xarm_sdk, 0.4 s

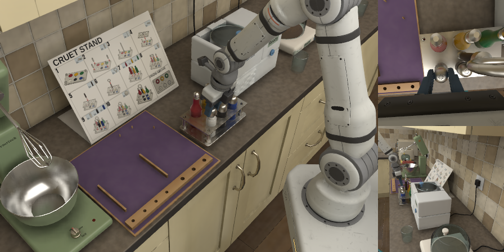R 377 -320 124, 16 -14 -98, -66 -75 0, 29. Base. Camera 449 650 1011, 0 -71 -70, -100 -1 1
arm.set_servo_cartesian([376.9, -320.3, 124.0, -179.8, -12.1, -41.7])
arm.set_gripper_position(227)
base.move(0.0, 0.0, 0.0)

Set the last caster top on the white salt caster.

arm.set_servo_cartesian([377.0, -320.2, 115.0, -179.9, -12.1, -41.6])
arm.set_gripper_position(150)
base.move(0.1, 0.0, 0.0)
